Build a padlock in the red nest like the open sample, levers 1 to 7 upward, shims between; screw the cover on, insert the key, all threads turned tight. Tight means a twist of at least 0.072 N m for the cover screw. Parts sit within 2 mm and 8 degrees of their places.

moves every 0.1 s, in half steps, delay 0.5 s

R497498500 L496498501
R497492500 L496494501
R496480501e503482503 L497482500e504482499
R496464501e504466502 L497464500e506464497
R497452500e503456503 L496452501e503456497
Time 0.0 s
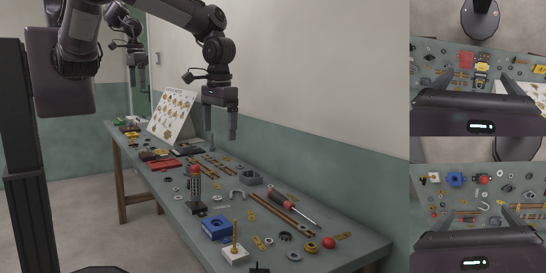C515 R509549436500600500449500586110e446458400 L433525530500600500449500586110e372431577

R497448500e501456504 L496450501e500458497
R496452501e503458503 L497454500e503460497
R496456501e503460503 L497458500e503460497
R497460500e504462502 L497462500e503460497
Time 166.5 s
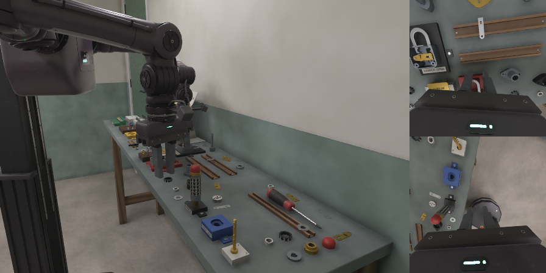C515 R476564402500600500431500427022e422477356 L484586528507600504536501407023e443484582

L536526512
L515526507
L501520504
hold
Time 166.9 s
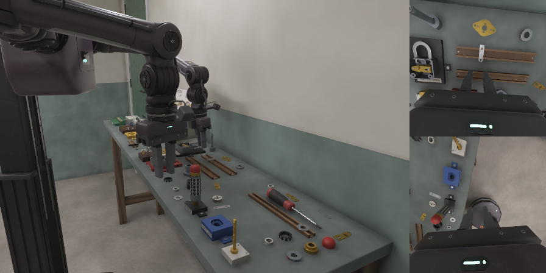C515 R476564402500600500431500427022e421477356 L498587532508600504545500411023e445485578

L496502501
hold
hold
hold
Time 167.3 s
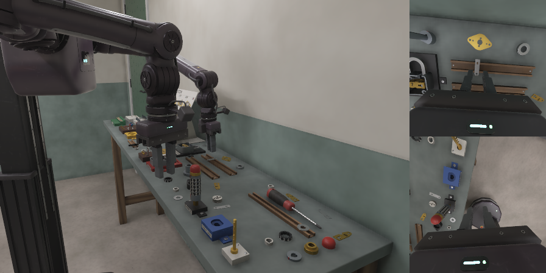C515 R476564402500600500431500427022e421477356 L506592534508600504544500410023e448488572

hold
hold
L499498501
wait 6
L498514504
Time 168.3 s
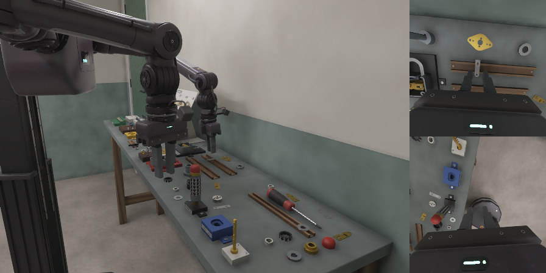C515 R476564402500600500431500427022e421477356 L506593534508600504544500410023e448489572

L500530506
L500536506
L501532504500498500500
L499522501
L499512501500500500500
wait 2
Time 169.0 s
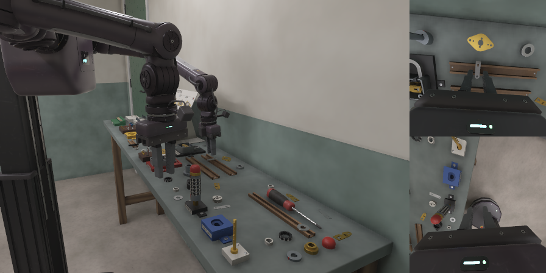C515 R476564402500600500431500427022e421477356 L506596535508600504544500410023e449491571

hold
L497502503500500500487
hold
hold
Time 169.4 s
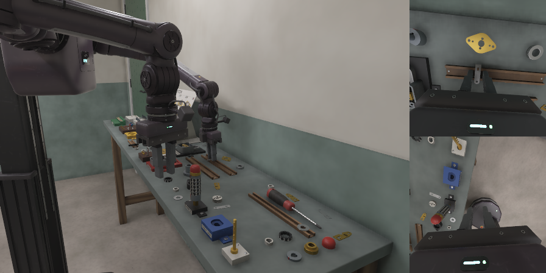C515 R476564402500600500431500427022e421477356 L507602535508600504545500411022e449494569

hold
hold
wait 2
L497502503500500500496
hold
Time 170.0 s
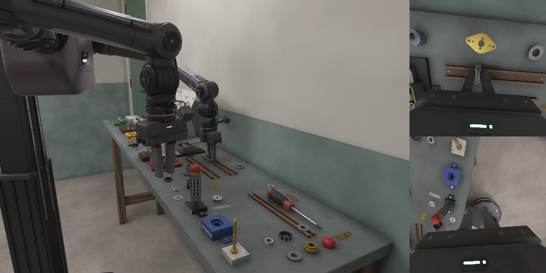C515 R476564402500600500431500427022e422477356 L507602535508600504545500411013e449494569

hold
L497482503
L496464501
L489450500500506500500e501468513
L476448495499514501500e497464520
L462460492499534501500
L451474489499556501500
L447488487499572501500
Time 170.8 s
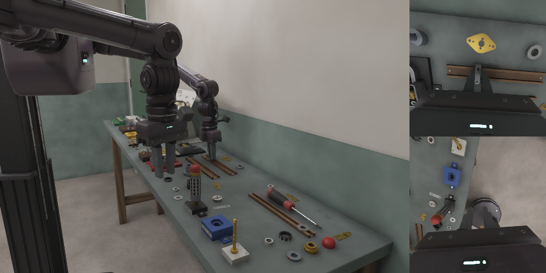C515 R476564402500600500431500427022e422477356 L507598535508600504545500411012e449492570

L445496486497580500500
L445500486497584500500
L447498487497584500500e491478514
L447498484497584497500e493476515
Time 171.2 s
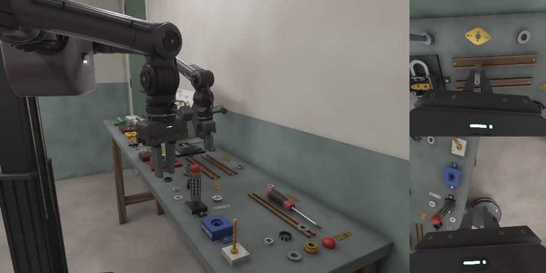C515 R476564402500600500431500427022e421478356 L501590533508600502527500404012e447486575

L444500484496582496500e488482517
Re507500502 L442500486496574496500e484496521
L444498487496564493500e481508526
L437500486497542494500
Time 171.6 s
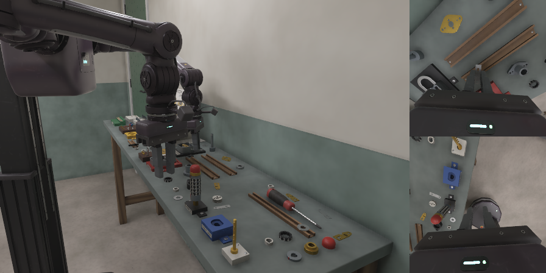C515 R476564402500600500431500427022e421478356 L489589530507600496466498406012e444481581

L428498483499522499500
L420500480500510500500
L416504481
L428510485
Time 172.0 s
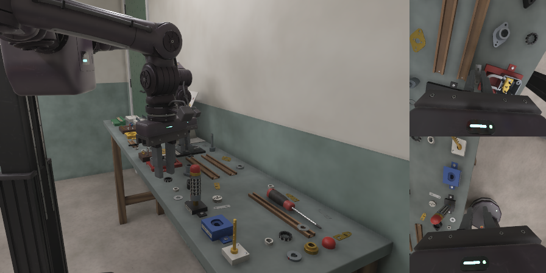C515 R476564402500600500431500427022e421477356 L477589526506599489419499441012e441477585

L448518489
L472520494
L492518500
L499510501
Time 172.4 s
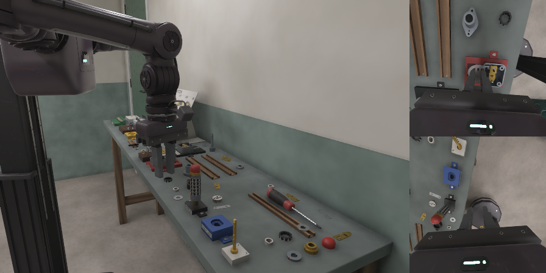C515 R476564402500600500431500427022e421478356 L461589522506599488411500455012e437479590

hold
hold
hold
hold
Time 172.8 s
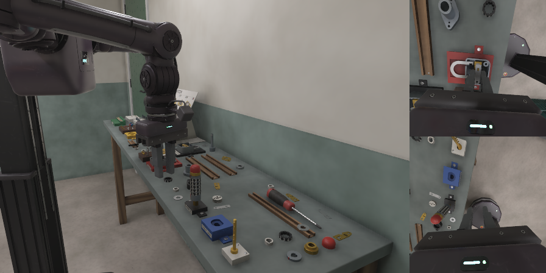C515 R476564402500600500431500427022e422478356 L452593520506599488411500455012e436482590

hold
hold
hold
hold
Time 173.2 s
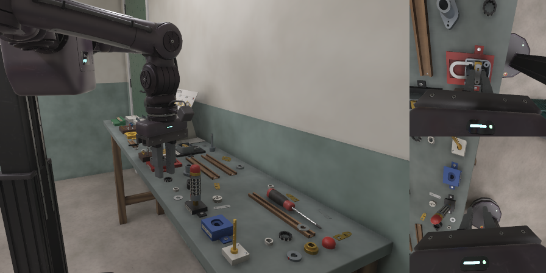C515 R476564402500600500431500427022e422478356 L452594520506599488411500455012e437483590

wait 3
L499506501
L498512504500502500500
L497512503e496518501
L499506501e493520504
hold
L499500501
hold
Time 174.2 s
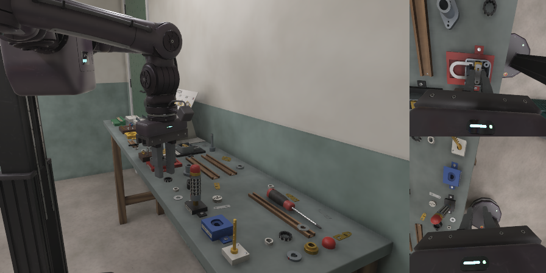C515 R476564402500600500431500427022e422478356 L452595520506599488411500455012e437484590

hold
L497502503503500500500
L497504503504500502500
L497506500506500503500
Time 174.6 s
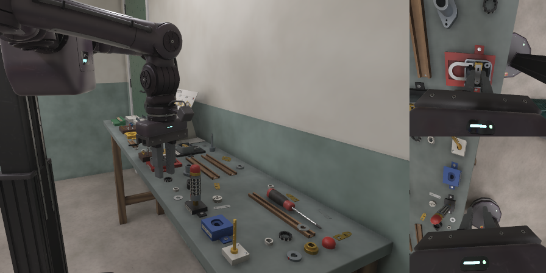C515 R476564402500600500431500427022e422478356 L452596520506599488410500456012e436486590

L497506500506500503500
hold
L499500501
L499500501500500500500
hold
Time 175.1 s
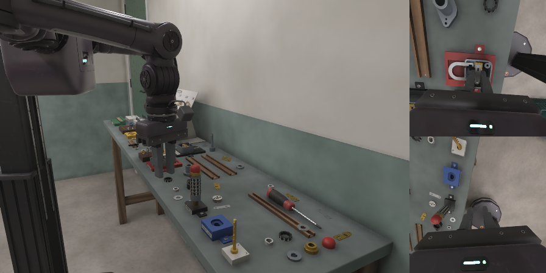C515 R476564402500600500431500427022e422478356 L452597520505599490410500456012e438487588

hold
L499500501500500500510
L499500501500500500506
hold
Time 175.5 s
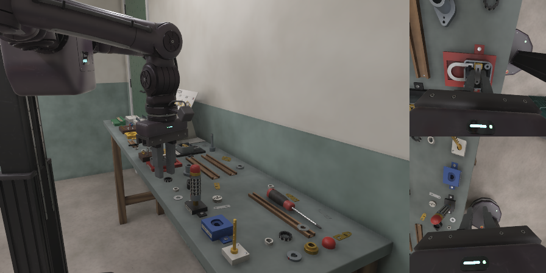C515 R476564402500600500431500427022e422478356 L452598520504600492410500456012e439487587

hold
hold
hold
hold
hold
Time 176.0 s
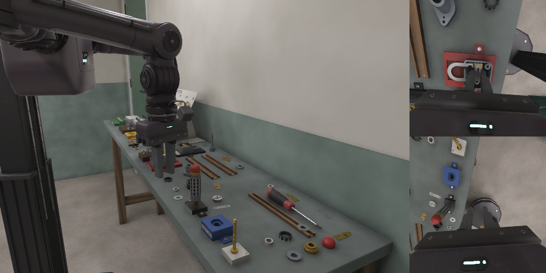C515 R476564402500600500431500427022e422478356 L452598520504600492410500456013e439487587

R504498518500502500504 L497478503
R513500537500506500500 L497460506500498500500
R527502560500510500500 L500452514500492500500
R535504580500516500500 L499450523501480501500
R541504596500522500500e593474563 L500456535501456504500
R543504600500524500500e596456577 L502464545500432506500
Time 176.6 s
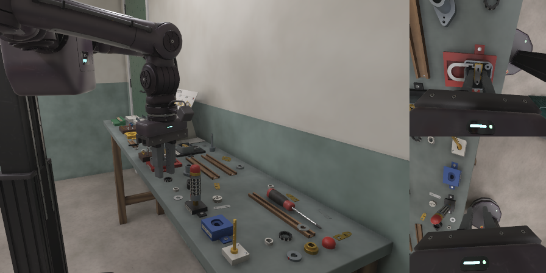C515 R476564403500600500431500428022e423477357 L452598520504600492410500456018e439486587

R544500599499528499500e587470583 L499472551498418507500
R541502599500530500500 L499478551500412506500
R541506599500530500500 L499482548501410507500
R543506597501530499500e561500594 L500484544501410507500e470494520
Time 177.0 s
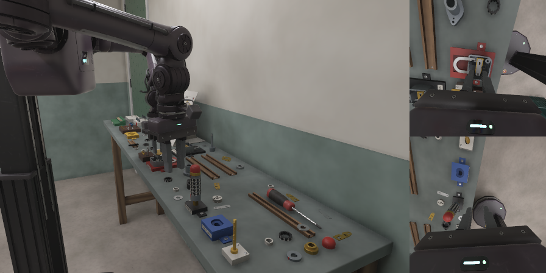C515 R483565417500600500424500435026e439475366 L452587523504600493416499445018e434481593

R543504597501530499500e553490599 L500484544503408506500
R544504596501530499500 L500482547503408503500
R540510589500528500500 L500482547503410503500
R532518577500524500500 L499482548503412503500
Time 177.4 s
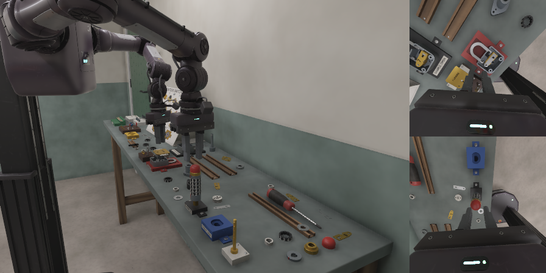C515 R492566436499600500413499450026e453471380 L453582533503600495457496410018e427480599

R524536554501518499500 L500480550503420503500e470492515
R516556534501516499500 L500480550503432503500
R507574513500516497500 L501478554501454501500
R500582500500512497500 L503474561501476501500
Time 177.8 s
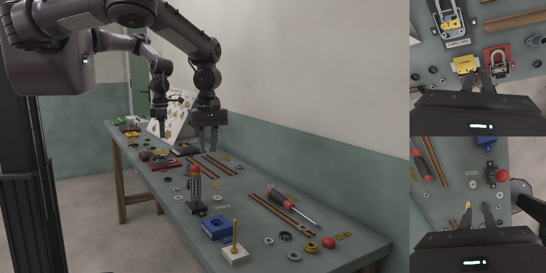C515 R503568458500600500404500471026e465471400 L453578543502600497526497404018e419479604

R497572497500508500500 L502468575
R497556497 L502466584501498499500
R497536497 L502470575
R497522497 L501476559
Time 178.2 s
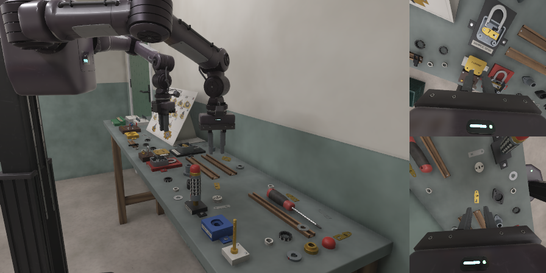C515 R509578473499600500401499488026e469481417 L454573556500600499579499439018e407478609

L500484538
R499502496 L501490521
L501494507
hold
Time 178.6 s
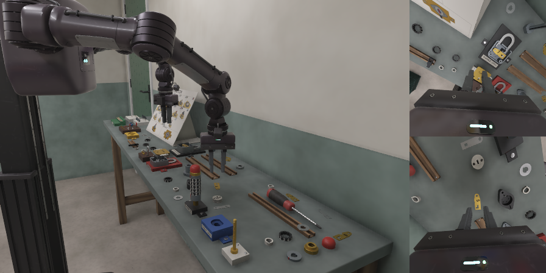C515 R509593472499600500400499494026e469489421 L455567574500600500584499445018e394477613

hold
hold
hold
L497498497
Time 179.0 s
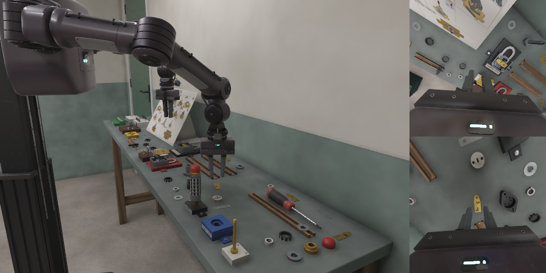C515 R509595472499600500400499494026e469489421 L455564582500600500583500445018e391477613

R497498494 L497498494
hold
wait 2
R499514496
R499530496501500499500
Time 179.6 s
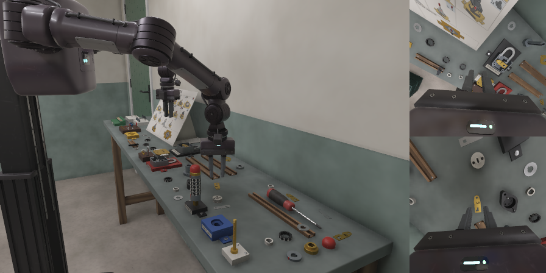C515 R509595472499600500400499493026e469489421 L455564582500600500584500445018e391477613

R497536497
R499530499
R499522499
R497512497
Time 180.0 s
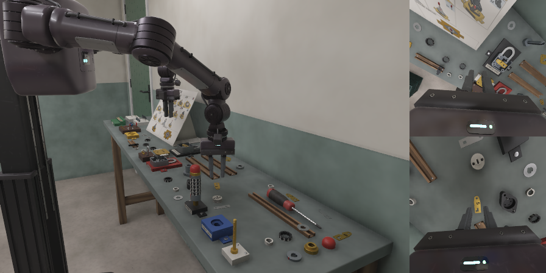C515 R509595472500600500400500494026e469489420 L455564581500600500583500445018e391477613

R496506498
hold
R497500497
hold
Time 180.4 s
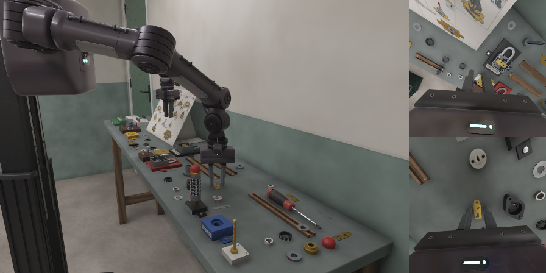C515 R509603472500600500400500494026e468494423 L455564581500600500584500445018e391477613

R497500497500500500487
hold
hold
hold
hold
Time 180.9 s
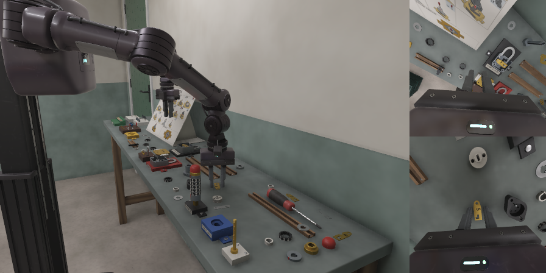C515 R509604472500600500400500493026e468495423 L455564581500600500584500445018e391477613

hold
hold
R497500497500500500495
hold
hold
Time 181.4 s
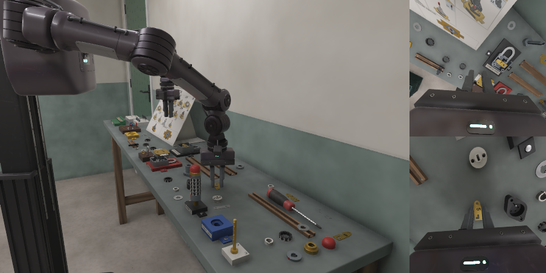C515 R509604472500600500400500493017e468495423 L455564581500600500584500445018e391477613

R497482497
R497462497
R494446503500498500500
R484440509500492500500
R470450520500472500500
R460466530500450500500
R454482538500434500500e505474526
R449494540499426499500
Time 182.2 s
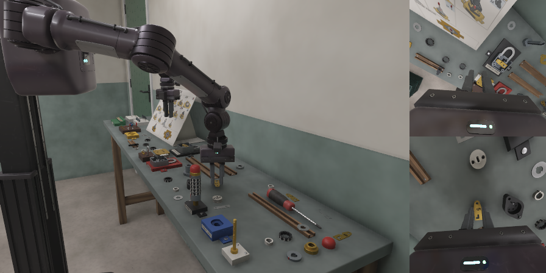C515 R509599472500600500400500493017e469491420 L456564581500600500584500445018e391477613

R449498540497420500500
R452498537499418501500
R454500533499416501500
R455498531500416500500e500476538
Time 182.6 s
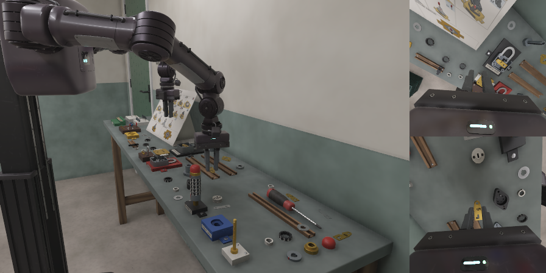C515 R503590476500600500404500472017e469486419 L455564581500600500583500445018e391477613

R457498533500416500500
R458498531499416501500
R458500531499414501500
R458498531499414501500
